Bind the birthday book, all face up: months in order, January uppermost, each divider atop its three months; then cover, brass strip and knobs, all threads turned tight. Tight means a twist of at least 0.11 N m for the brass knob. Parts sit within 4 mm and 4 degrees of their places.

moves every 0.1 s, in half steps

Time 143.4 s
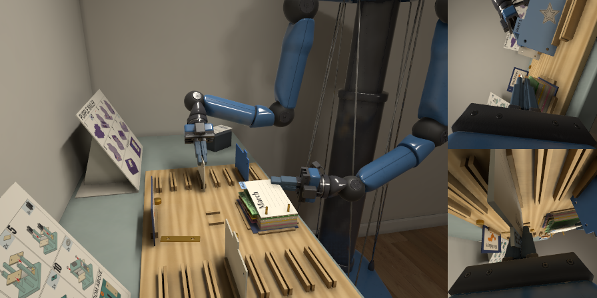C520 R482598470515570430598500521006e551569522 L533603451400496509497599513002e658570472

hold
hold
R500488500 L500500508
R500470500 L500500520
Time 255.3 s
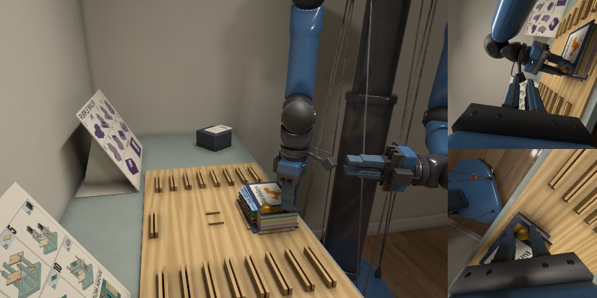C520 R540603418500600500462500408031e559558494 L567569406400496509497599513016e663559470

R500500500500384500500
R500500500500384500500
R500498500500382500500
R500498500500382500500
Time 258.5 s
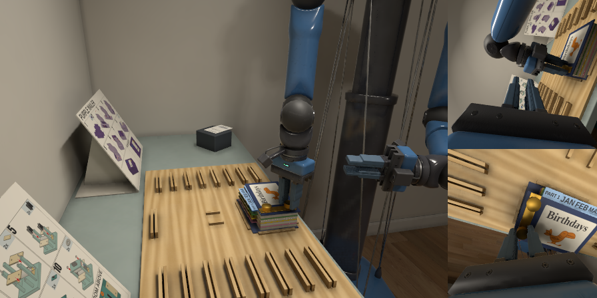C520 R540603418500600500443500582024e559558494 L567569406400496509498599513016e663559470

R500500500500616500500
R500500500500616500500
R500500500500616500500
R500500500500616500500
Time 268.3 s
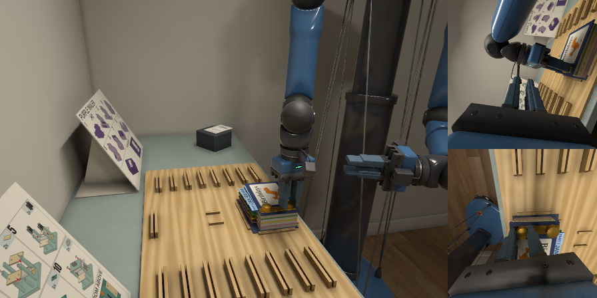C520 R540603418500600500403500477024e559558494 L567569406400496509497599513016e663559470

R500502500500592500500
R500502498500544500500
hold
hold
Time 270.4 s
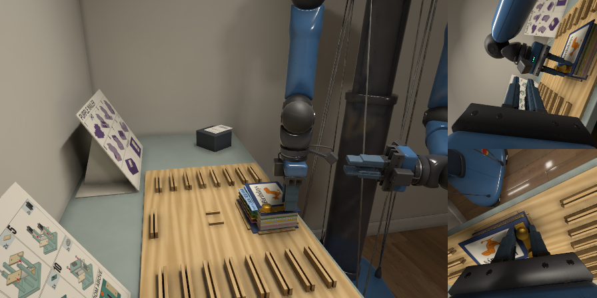C520 R540603418500600500506500400031e559558494 L567569406400496509497599513016e663559470

R500500500500398500500
R500500500500398500500
R502500502500396500500
R502500502500396500500
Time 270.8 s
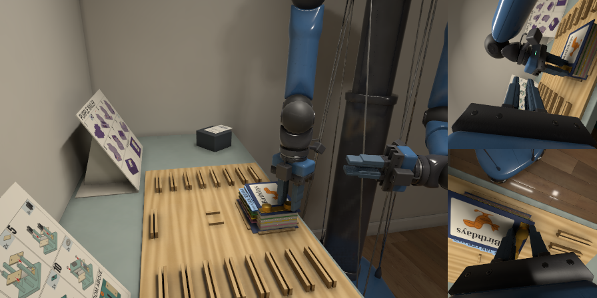C520 R540603418500600500575500434031e559558495 L567569405400496509497599513016e663559470

R500498500500396500500
R500498500500404500500
R500500500500440500500
hold
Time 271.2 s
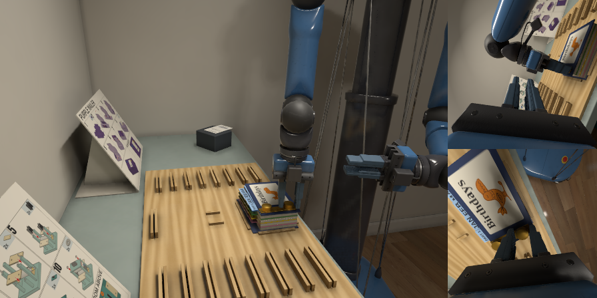C520 R540603418500600500600500492031e559558495 L567569406400496509497599513016e663559470

hold
R500498500500500500500
hold
R500500500500500500469
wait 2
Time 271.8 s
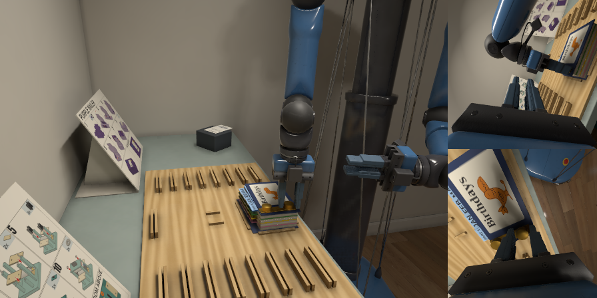C520 R540603418500600500600500494031e559558494 L567569406400496509497599513016e663559470

hold
hold
hold
R500500500500508500500
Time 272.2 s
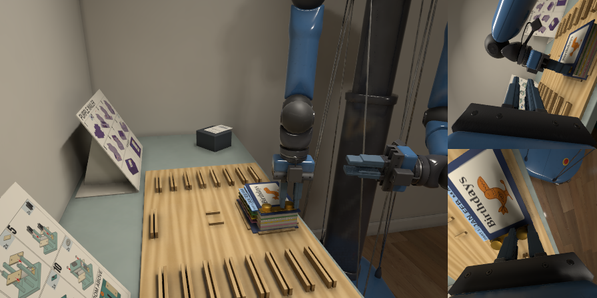C520 R540603418500600500600500493024e559558494 L567569406400496509497599513016e663559470

R500500500500544500500
R500500500500582500500
R500500500500600500500
R500500500500604500500
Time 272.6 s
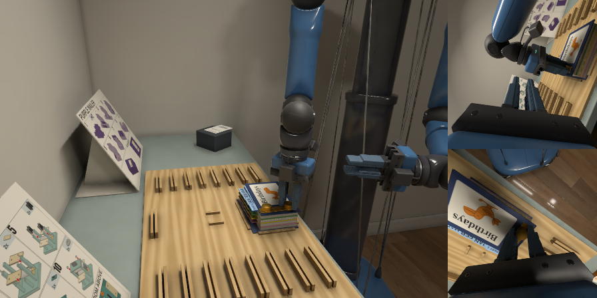C520 R540603418500600500578500437024e559558494 L567569406400496509497599513016e663559470

R500500500500604500500
R500498500500604500500
R500498500500604500500
R500498500500604500500
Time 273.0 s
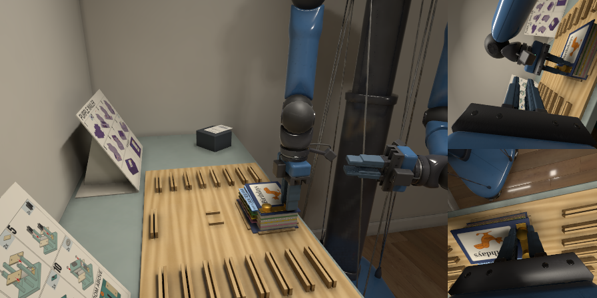C520 R540603418500600500500500400024e559558495 L567569405400496509498599513016e663559470

R500498500500604500500
R500498500500604500500
R500498500500604500500
R500498502500604500500
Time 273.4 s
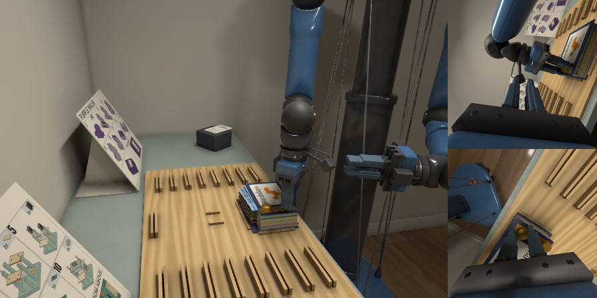C520 R540603418500600500437500422025e559558494 L567569405400496509498599513016e663559470

R500498502500606500500
R500500500500598500500
R500500500500562500500
hold
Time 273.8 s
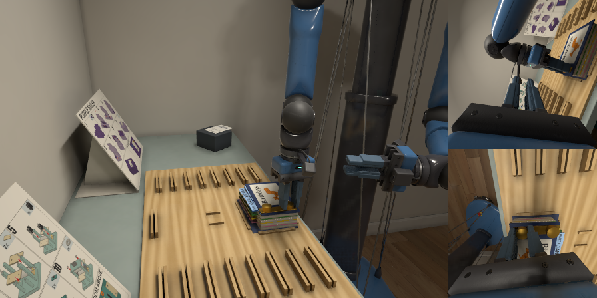C520 R540603418500600500405500468024e559558494 L567569406400496509497599513016e663559470

hold
hold
R500500500498502500526
hold
R500500500500500500500
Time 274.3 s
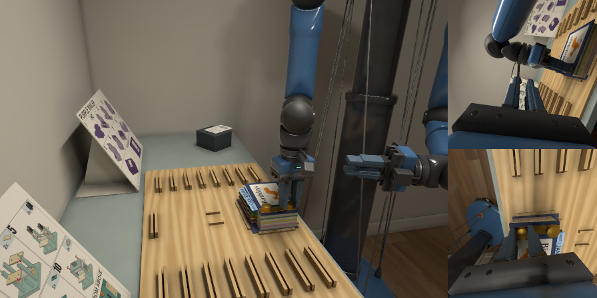C520 R540603418500600499405500469024e559558495 L567569406400496509497599513016e663559470

hold
hold
hold
hold
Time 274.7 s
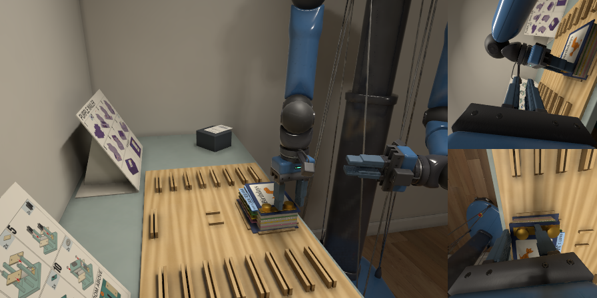C520 R540603418500600500405500469050e559558494 L567569405400496509497599513016e663559470

hold
R500490502
R500476500
R500460500494500501500
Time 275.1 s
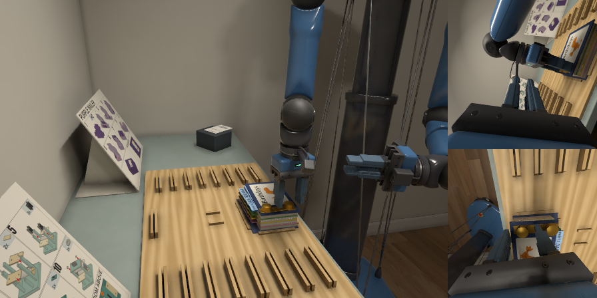C520 R540601418500600500405500469050e559558494 L567569406400496509497599513016e663559470

R502446500487500503500
R502436502483500504500
R500430502478500506500
R500432500476500507500
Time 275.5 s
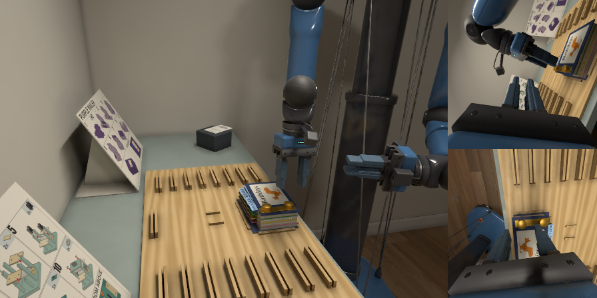C520 R540587418497599486405493469050e560559498 L567569406400496509497599513016e663559470

R500444500478500506500
R500462500485500503500
R500484500494500501500
hold
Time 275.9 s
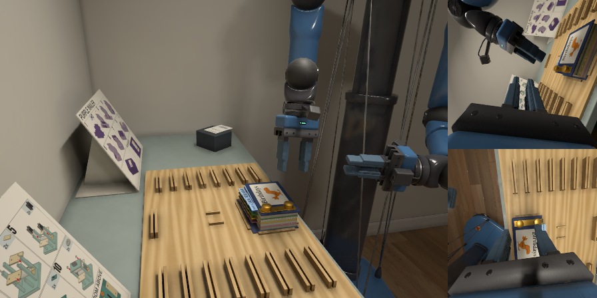C520 R540579418494597475405486470050e560559501 L567569406400496509497599513016e663559470

hold
hold
R500498500
hold
hold
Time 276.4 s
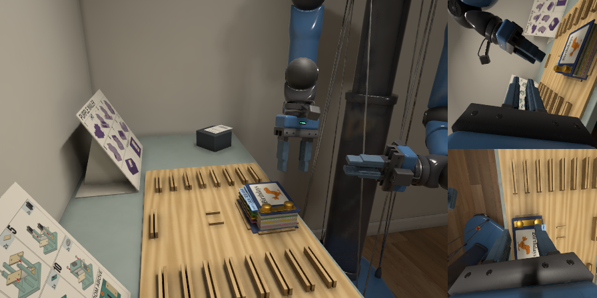C520 R540579418494597475405487470050e560559501 L567569406400496509497599513016e663559470

hold
hold
hold
hold
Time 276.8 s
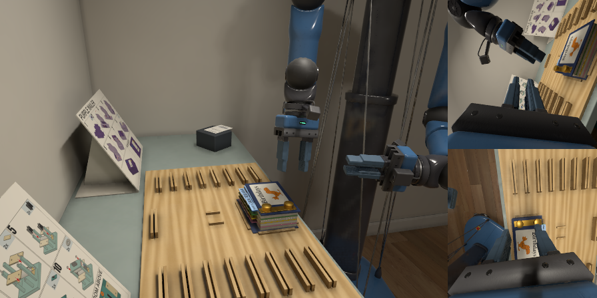C520 R540579418494597475405487470050e560559501 L567569406400496509497599513016e663559470

hold
hold
hold
hold
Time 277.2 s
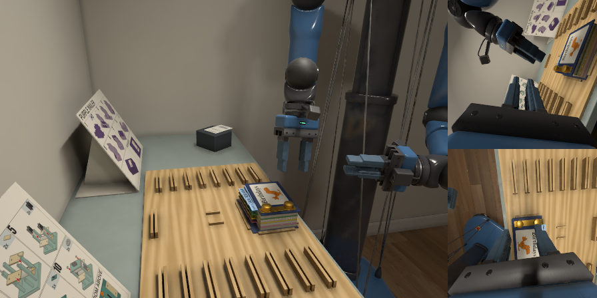C520 R540579418494597475405487470050e560559501 L567569406400496509497599513016e663559470

done
